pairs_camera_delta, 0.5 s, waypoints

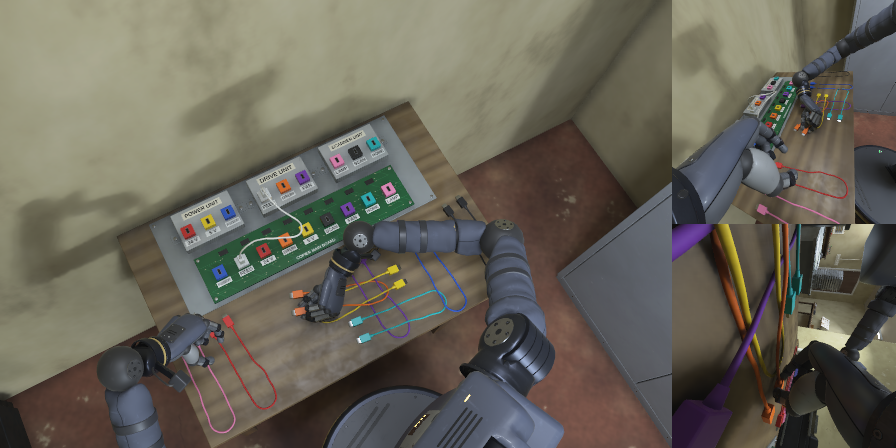R -73 200 1500, -80 37 47, 23 91 -34, 3, tips 15 34 123, 16 59 125, 7 44 71, -10 40 62, -21 40 56. L -235 240 1248, 34 47 82, -38 86 -33, 16, tips 16 -25 124, 15 -69 126, 6 -44 74, -10 -40 66, -21 -39 59. Base. Camera 1489, 3 -35 -94

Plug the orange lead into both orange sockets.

R: grip=-3 thumb thumb_x=+4 thumb_y=+32 thumb_z=-16 index index_x=+6 index_y=-32 index_z=-17 middle middle_x=+0 middle_y=+0 middle_z=-5 ring ring_x=+0 ring_y=+0 ring_z=-4 little little_x=+0 little_y=+0 little_z=-3 | L: position x=+0 y=+0 z=+0 grip=-1 thumb thumb_x=+0 thumb_y=+0 thumb_z=+0 index index_x=+0 index_y=+0 index_z=+0 middle middle_x=+0 middle_y=+0 middle_z=+0 ring ring_x=+0 ring_y=+0 ring_z=+0 little little_x=+0 little_y=+0 little_z=+0 | base forward=+0 left=+0 turn_left=+0.0
